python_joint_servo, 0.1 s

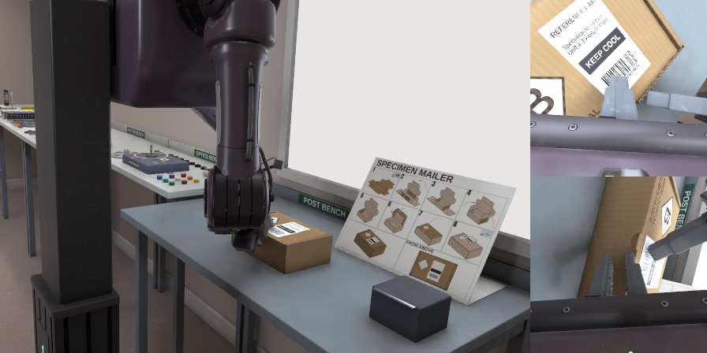R joints -6 12 -60 86 23 -18 -81, 383 97 71, 69 46 -56, 46 31 83, 13. L joints 59 50 -102 89 -28 8 76, 442 130 94, 9 -58 -81, -74 -58 33, 0. Torso joints 932. Base. Camera -346 -845 505, 60 77 -22, 79 -61 6
right.servo_j([-0.106, 0.218, -1.048, 1.496, 0.398, -0.306, -1.413])
right.gripper.move(0.013)
left.servo_j([1.023, 0.876, -1.785, 1.552, -0.496, 0.140, 1.321])
left.gripper.move(0.000)
torso.move(0.932)
base.move(0.000, 0.000, 0.000)

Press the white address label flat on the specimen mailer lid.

right.servo_j([-0.102, 0.214, -1.045, 1.489, 0.396, -0.309, -1.411])
left.servo_j([1.039, 0.897, -1.779, 1.591, -0.530, 0.136, 1.337])
